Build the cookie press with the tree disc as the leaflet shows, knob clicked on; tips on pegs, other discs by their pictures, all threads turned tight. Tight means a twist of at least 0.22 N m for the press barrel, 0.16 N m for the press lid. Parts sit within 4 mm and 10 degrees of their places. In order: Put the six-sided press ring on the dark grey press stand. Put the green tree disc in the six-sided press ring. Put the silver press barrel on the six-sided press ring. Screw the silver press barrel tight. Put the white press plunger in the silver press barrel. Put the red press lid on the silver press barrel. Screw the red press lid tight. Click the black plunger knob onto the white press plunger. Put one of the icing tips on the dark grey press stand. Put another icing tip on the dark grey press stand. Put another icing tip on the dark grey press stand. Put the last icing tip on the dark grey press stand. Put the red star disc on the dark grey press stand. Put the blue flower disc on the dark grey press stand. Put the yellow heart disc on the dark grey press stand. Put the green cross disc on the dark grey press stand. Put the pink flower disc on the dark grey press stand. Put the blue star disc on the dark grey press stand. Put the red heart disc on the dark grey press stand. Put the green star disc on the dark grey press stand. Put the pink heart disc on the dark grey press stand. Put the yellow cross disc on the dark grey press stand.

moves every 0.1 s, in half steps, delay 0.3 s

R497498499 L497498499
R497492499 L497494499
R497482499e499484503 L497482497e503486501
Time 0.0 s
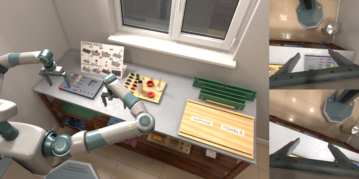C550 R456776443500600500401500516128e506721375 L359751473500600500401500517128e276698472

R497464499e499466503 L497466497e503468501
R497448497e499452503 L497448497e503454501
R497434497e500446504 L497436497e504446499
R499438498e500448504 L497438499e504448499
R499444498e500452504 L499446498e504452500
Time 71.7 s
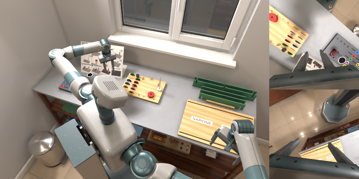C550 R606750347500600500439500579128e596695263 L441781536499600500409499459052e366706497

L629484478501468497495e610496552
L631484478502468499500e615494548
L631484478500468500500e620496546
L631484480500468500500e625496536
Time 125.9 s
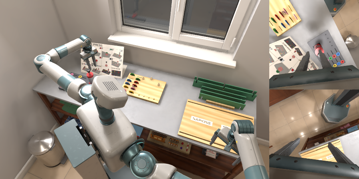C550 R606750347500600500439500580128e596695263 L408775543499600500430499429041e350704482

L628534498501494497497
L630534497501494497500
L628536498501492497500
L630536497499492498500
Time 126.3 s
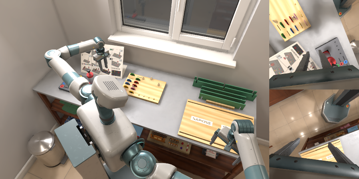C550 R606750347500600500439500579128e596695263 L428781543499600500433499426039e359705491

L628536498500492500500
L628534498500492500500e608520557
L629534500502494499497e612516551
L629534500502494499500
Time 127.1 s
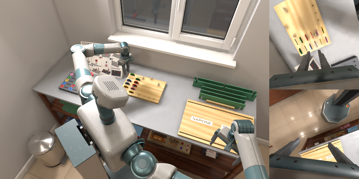C550 R606750347500600500439500580128e596696263 L477796544499600499440499420035e399712514

L628536498502492499497
L629536500502494499500
L627536501502494499500
L613534510502494499500
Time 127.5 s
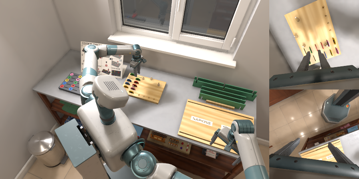C550 R606750347500600500439500580128e596696263 L497802544499600499444499417035e415716518

L595532519
L566530533
L538528539501498497500
L516520530
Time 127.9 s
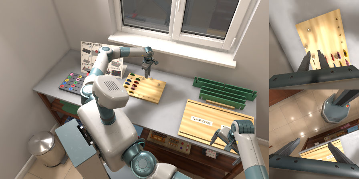C550 R606751346500600500439500580128e596696263 L519808545499600499447499415032e439721518

hold
L498500505
hold
hold
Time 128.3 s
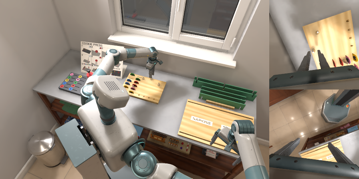C550 R606751346500600500439500580128e596696263 L526813550499600499448499415032e451725516

hold
hold
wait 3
L499520498
L500544500502500499500
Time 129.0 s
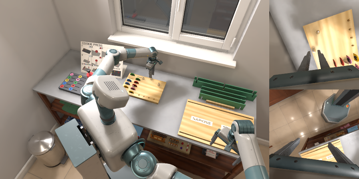C550 R606750346500600500439500580128e596696263 L526813551500600500448499415032e451725516

L500560500
L500556500502502499500
L498536501
L497516499
hold
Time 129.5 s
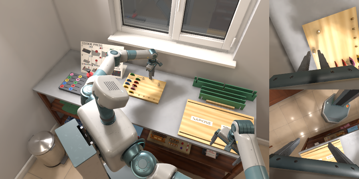C550 R606750346500600500439500580128e596696263 L527820551500600500448500415032e453729515

hold
L499498498500500500468
hold
hold
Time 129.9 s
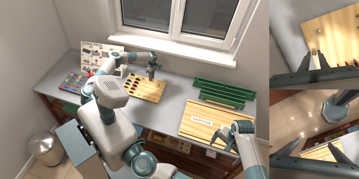C550 R606750346500600500439500579128e596696263 L527824551500600501447500415032e454731514

hold
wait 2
L492480484
L482464470
L460452457e436466516
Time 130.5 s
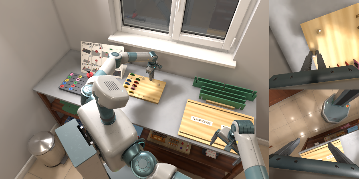C550 R606750346500600500439500580128e596696263 L527824551500600500447500415019e454731514

L434454450498498501500e417466517
L405464453e394470515
L384476459498496501500e384476510
L371484464
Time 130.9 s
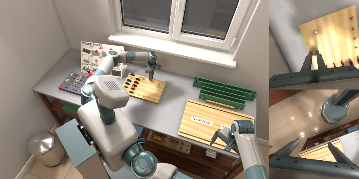C550 R606751346500600500439500579128e596696263 L524820547500600501447501415019e448728516

L366488464
L366490464496498501500
L367488465496496501500
L369488465498496501500
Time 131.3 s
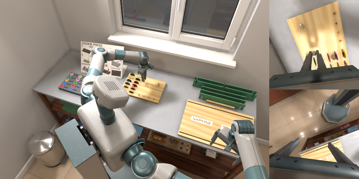C550 R606750346500600500439500580128e596696263 L506814539500600502449502414019e426722518

L367488465498496501500
L367488465
L369486465498496501500
L369488465
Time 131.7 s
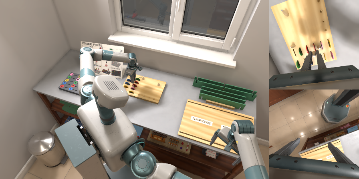C550 R606750347500600500439500580128e596696263 L480812533500600501450501413019e398718513

L371488464498496501500
L369488465
L371486464
L369486467500496500500e402460428
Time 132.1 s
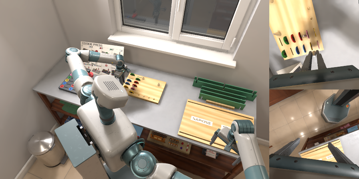C550 R606750347500600500439500580128e596696263 L459811527500600501452501412019e382713507

L371486466e405462419
L371488464500496500500
L371488464
L371488464498496501500e424458409
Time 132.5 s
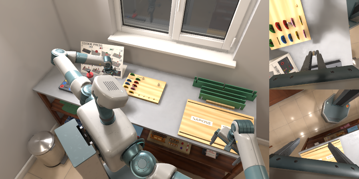C550 R606750347500600500439500580128e596695263 L436809521500600501453501412019e363706495

L373490465e433460410
L388508470e451472427
L405530476500498500500
L438548483
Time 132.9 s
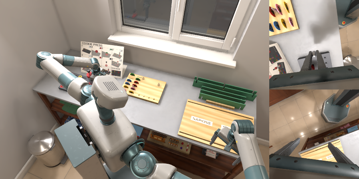C550 R606750347500600500439500580128e596696263 L411807514501600500456501410019e345697475

L469554491
L488540496
hold
hold
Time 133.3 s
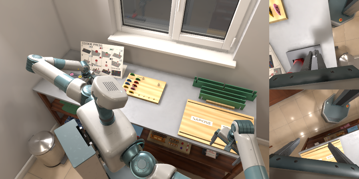C550 R606750346500600500439500580128e596696263 L396811511501600500457500410019e341694468

hold
hold
hold
hold
